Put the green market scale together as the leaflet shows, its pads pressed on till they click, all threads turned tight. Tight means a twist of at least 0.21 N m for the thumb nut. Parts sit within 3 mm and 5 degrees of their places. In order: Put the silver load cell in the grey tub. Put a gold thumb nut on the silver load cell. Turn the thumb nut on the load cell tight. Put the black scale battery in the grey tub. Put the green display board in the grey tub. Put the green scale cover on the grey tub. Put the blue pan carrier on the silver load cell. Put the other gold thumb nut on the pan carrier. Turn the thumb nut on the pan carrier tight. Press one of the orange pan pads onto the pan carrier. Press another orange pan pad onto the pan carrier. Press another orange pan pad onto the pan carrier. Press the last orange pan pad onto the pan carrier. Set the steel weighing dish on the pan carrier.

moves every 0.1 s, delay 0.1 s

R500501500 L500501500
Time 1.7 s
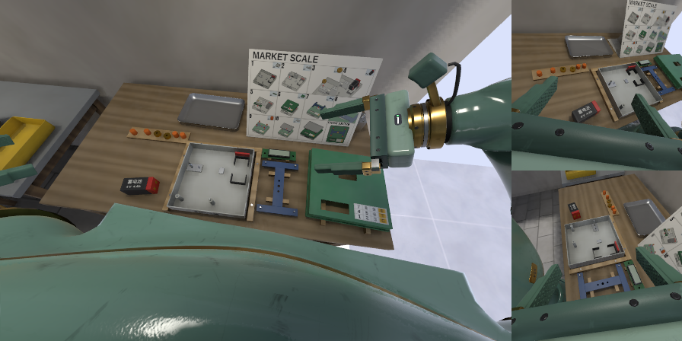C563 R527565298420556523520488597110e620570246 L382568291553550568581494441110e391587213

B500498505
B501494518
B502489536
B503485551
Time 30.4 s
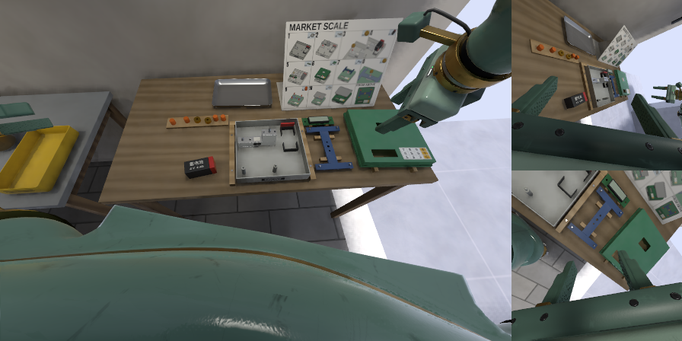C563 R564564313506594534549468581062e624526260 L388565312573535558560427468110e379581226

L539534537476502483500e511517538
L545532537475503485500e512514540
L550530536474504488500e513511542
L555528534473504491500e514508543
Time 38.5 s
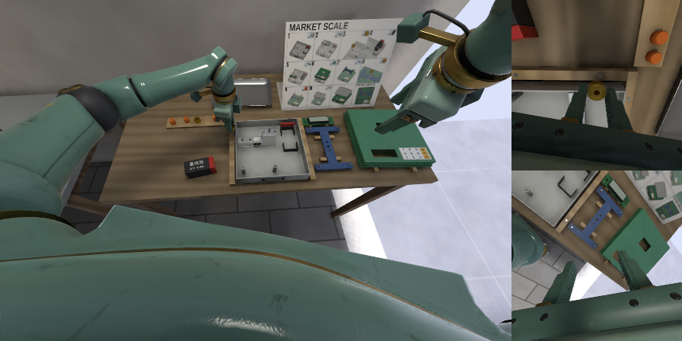C563 R564564313506594534549468581062e624526260 L473620352499600500514500599027e414560311

L520498484
L512499490499502499500
L505500496
L502500499
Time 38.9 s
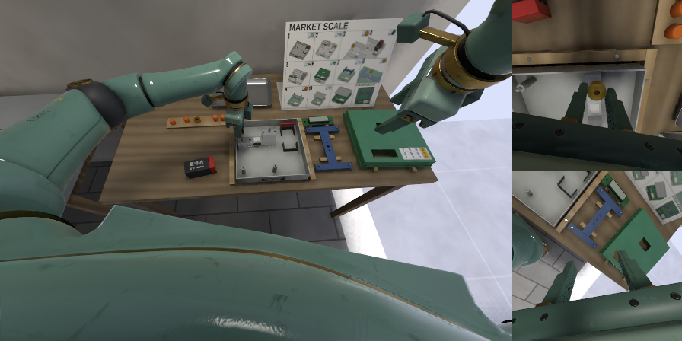C563 R564564313505594534549468581062e623526260 L483619345500600500519500598027e418559313

hold
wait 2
L500502498
L501503497
L502503497
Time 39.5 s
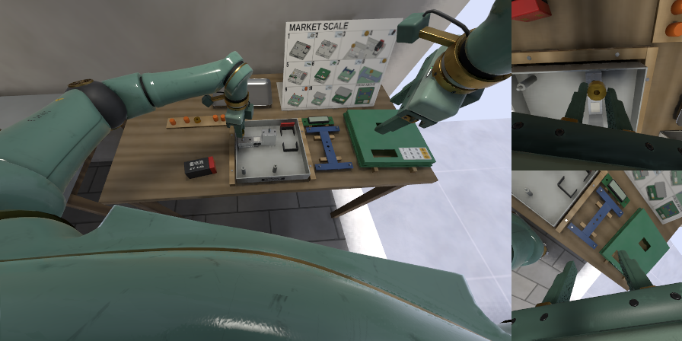C563 R564564313505594534549468581062e624526260 L483619345500600500519500598027e418559313

L502503497
L501504498
L500505499
L500505500
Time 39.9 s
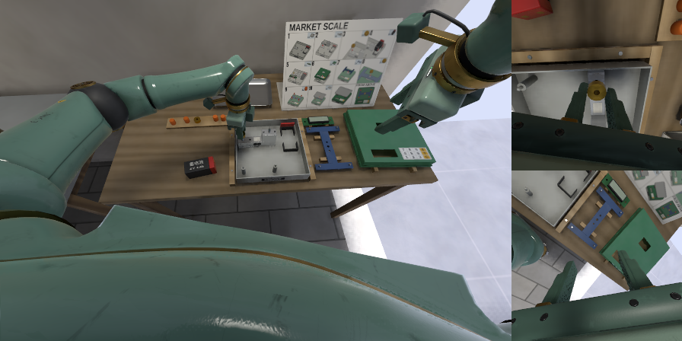C563 R564564313505594534549468581062e624526260 L484620344500600500519500598027e418560313

L500504500
L500504500
L500505500
L500505499
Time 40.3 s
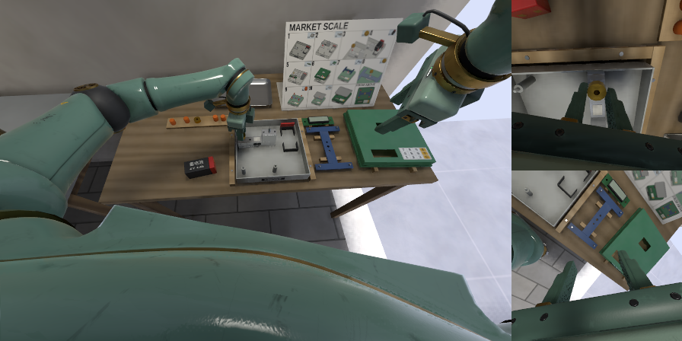C563 R564564313505594534549468581062e624526260 L484622344500600500519500598027e419561312

L500500500
hold
hold
hold
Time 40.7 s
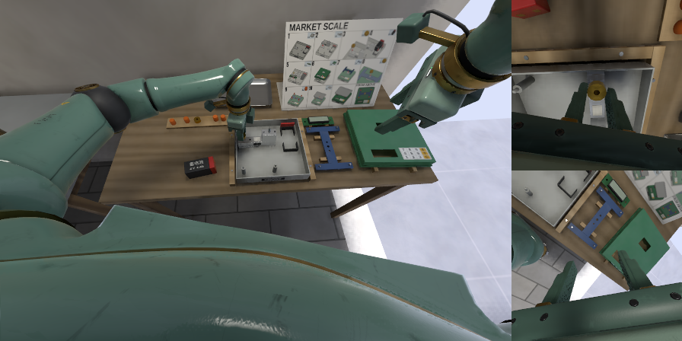C563 R564564313505594534549468581062e624526260 L484622344500600500519500598027e419561312

hold
L500501499
hold
L499502499
L499504499
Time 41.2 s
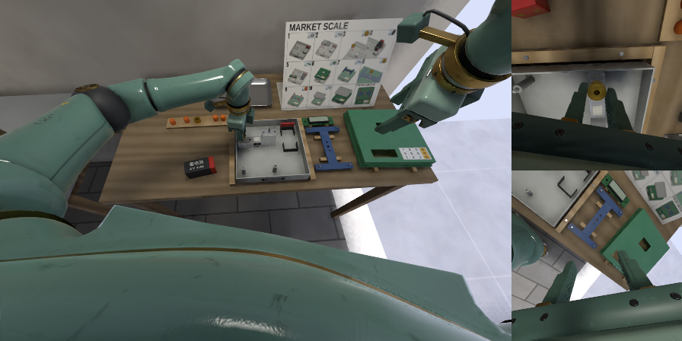C563 R564564313505594534549468581062e624526260 L484623344500600500519500598027e419561312

L499505500
L500505500
L499504500
L499504500
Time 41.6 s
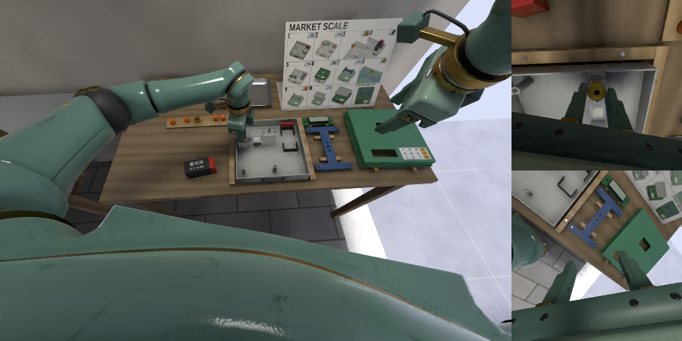C563 R564564313505594534549468581062e623526260 L484624344500600500519500598027e419562312

L499504500
L500500500500500500500
L499500500
hold
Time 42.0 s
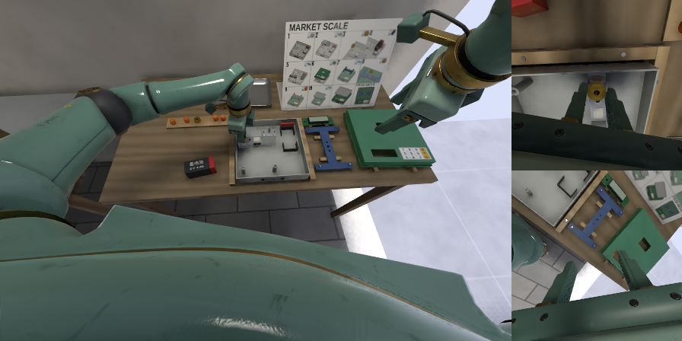C563 R564564313505594534549468581062e624526260 L484625344500600500519500598027e419562312

hold
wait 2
L499500501501523501500
L500500502501546501500
L500500502500556501500
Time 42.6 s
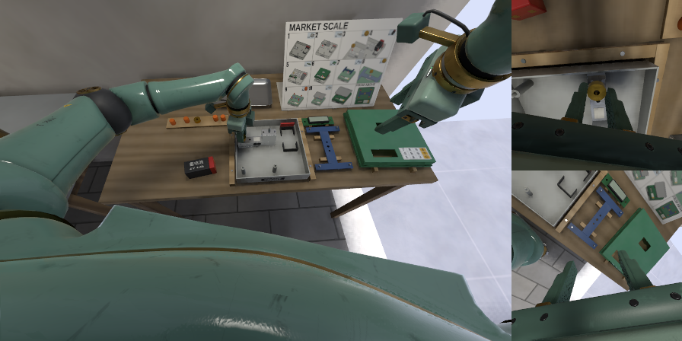C563 R564564313505594534549468581062e623526260 L484625344500600500531500595027e419561312

L500500502501557500500
L501500502501557500500
L502500503501557500500
L502500502501558500500
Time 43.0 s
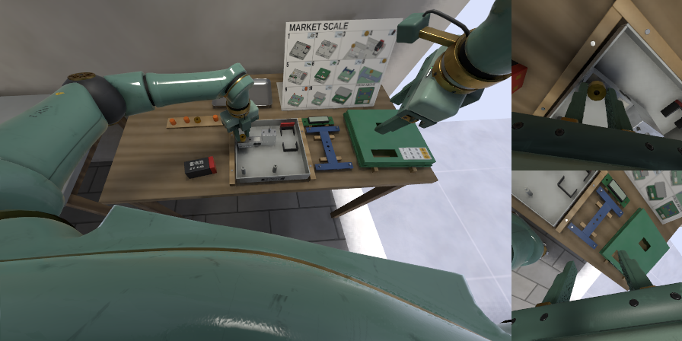C563 R564564313506594534549468581062e624526260 L484625344501600500591500542027e419556315

L503500502501558500500
L503500501501558500500
L504500501501558500500
L504500500501557500500
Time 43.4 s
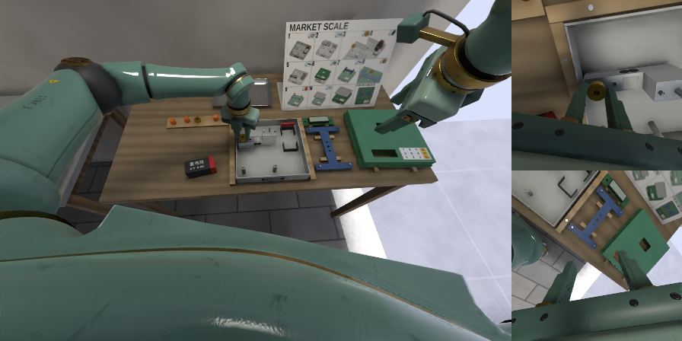C563 R564564313506594534549468581062e624526260 L485625344501600499592499461027e420550316

L504500499500558500500
L503500498500558500500
L502500497500557499500
L502500497500557500500
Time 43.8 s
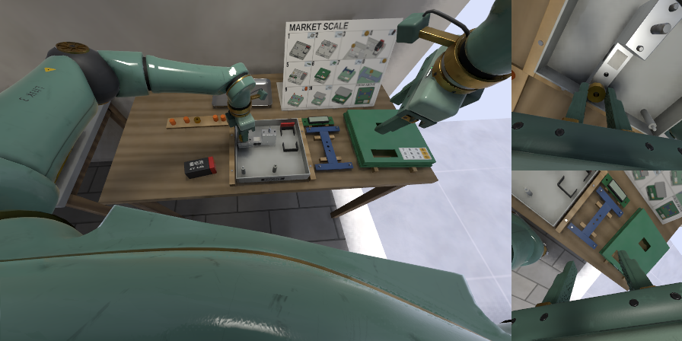C563 R564564313506594534549468581062e624526260 L485625344500600499533499406026e422546318

L502500497500557500500
L501500497500557500500
L501500497500558500500
L500500497500558500500
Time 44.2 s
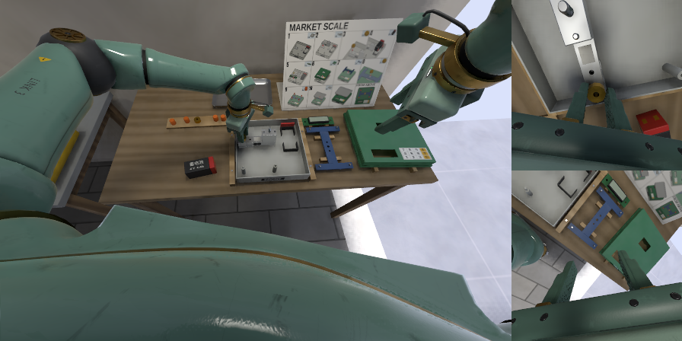C563 R564564313506594534549468581062e624526260 L485625343501600499452500412026e423541318

L500500497500557500500
L500500498500557501500
L500500498500557501500
L500500499500557501500
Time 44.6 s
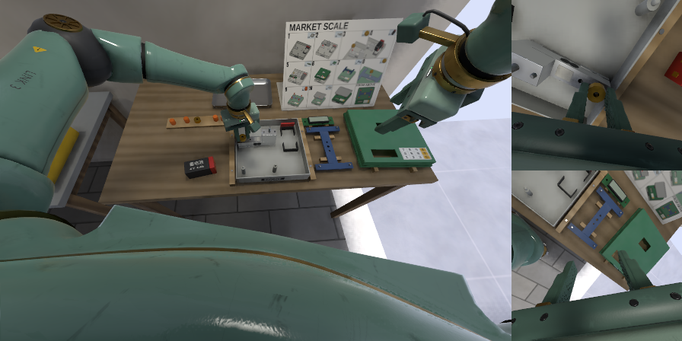C563 R564564313506594534549468581062e624526260 L485625343500600499403500477026e424538319

L500500499500553501515
L500500499500534500500
hold
hold
